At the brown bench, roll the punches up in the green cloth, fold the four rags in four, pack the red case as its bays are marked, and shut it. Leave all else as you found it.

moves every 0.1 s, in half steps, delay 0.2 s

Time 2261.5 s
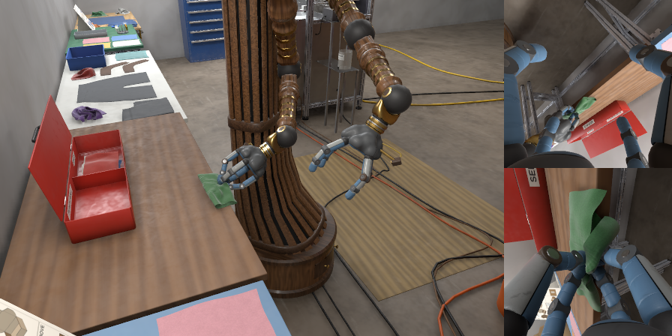C531 R467682537417547470556562445004t500488677i513502673m503512675r488499678e536615656 L558651490443581485529502404159t500589679i590500679m500410679r410500679e593570603

R506504507
R506504507
R506506507
hold
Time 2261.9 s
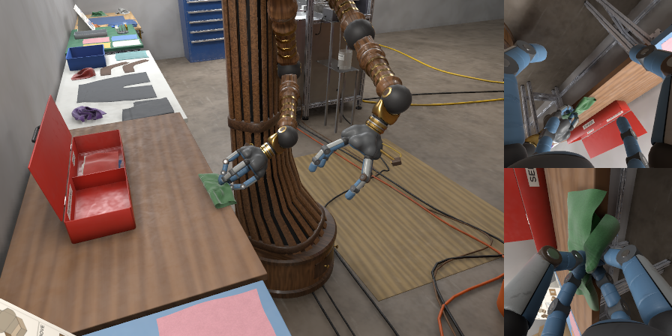C531 R468682537417547469556562445004t500488677i513502673m503512675r488499678e536615656 L558651490443581485529502404159t500589679i590500679m500410679r410500679e593570603

hold
hold
hold
hold
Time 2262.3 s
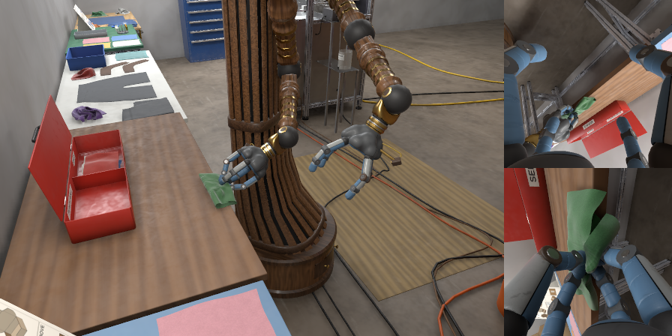C531 R469682537417547469556562445004t500488677i513502673m503512675r488499678e536615656 L558651490443581485529502404159t500589679i590500679m500410679r410500679e593570603

hold
hold
hold
hold
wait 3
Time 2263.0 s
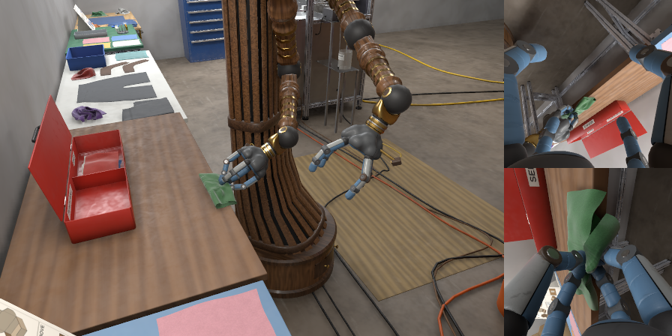C531 R469682537417547469555562445004t500488677i513502673m503512675r488499678e536615657 L558651490443581485529502404159t500589679i590500679m500410679r410500679e593570603

hold
hold
hold
hold
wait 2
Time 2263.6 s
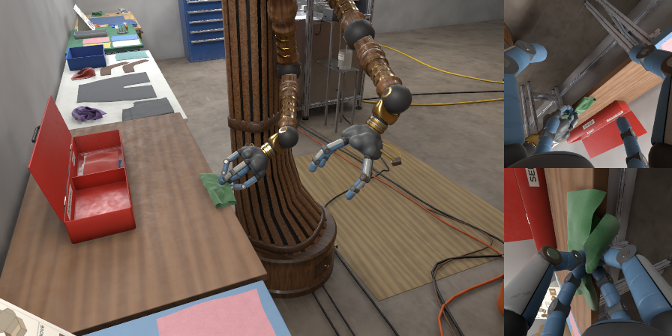C531 R469682537417547469555562445004t500488677i513502673m503512675r488499678e536615657 L558651490443581485529502404159t500589679i590500679m500410679r410500679e593570603

hold
hold
hold
hold
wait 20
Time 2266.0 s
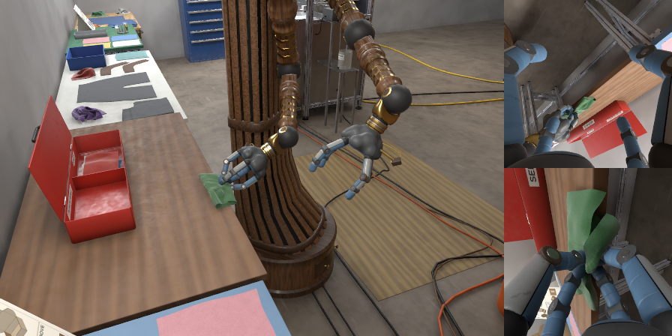C531 R469682537417547469555562445004t500488677i513502673m503512675r488499678e536615657 L558651490443581485529502404159t500589679i590500679m500410679r410500679e593570603

hold
hold
hold
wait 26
Rt500516489i483498488m497478485r528501480
